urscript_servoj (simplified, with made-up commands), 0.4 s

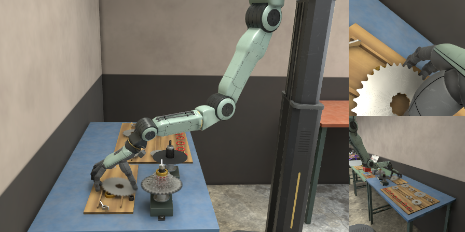R joints -34 22 66 -19 -57 33, 629 324 22, -2 -2 -100, 99 12 -2, 115, tips 29 -19 146, 42 123 144, 1 123 142, -16 152 127. Torso joints 752. Base. Camera 298 1452 678, 9 -95 -30, -99 -10 2
servoj([-0.5953, 0.3786, 1.1564, -0.3373, -0.9952, 0.5755])
rq_move(0)
set_thumb([0.029, -0.019, 0.146])
set_index([0.042, 0.123, 0.144])
set_middle([0.001, 0.123, 0.142])
set_ring([-0.016, 0.152, 0.127])
set_torso([0.752])
set_base([0.000, 0.000, 0.0000])

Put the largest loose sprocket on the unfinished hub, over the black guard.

servoj([-0.5958, 0.3821, 1.1400, -0.3417, -0.9904, 0.5792])
set_thumb([0.028, -0.018, 0.146])
set_index([0.046, 0.147, 0.134])
set_middle([0.000, 0.148, 0.136])
set_ring([-0.016, 0.151, 0.127])
set_base([0.000, 0.000, -0.0001])
